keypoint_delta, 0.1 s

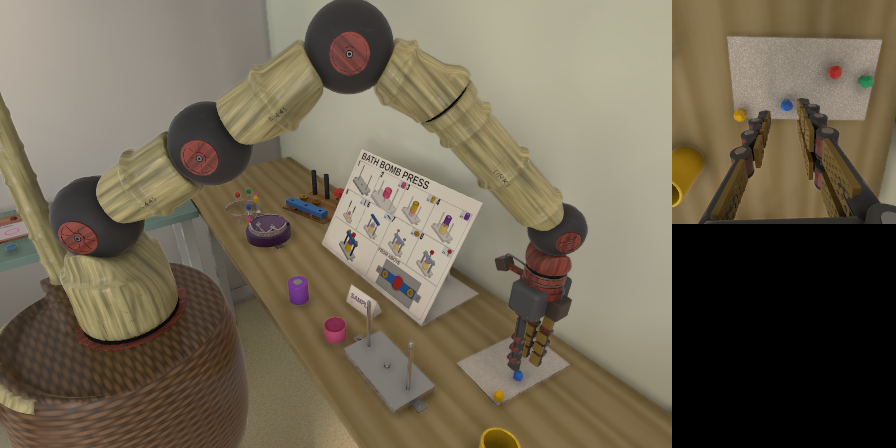R 331 616 553, 1 100 0, 86 -1 51, 31. Base. Camera 687, -2 50 87, 100 3 0

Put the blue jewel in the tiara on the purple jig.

R499499502 B500500500
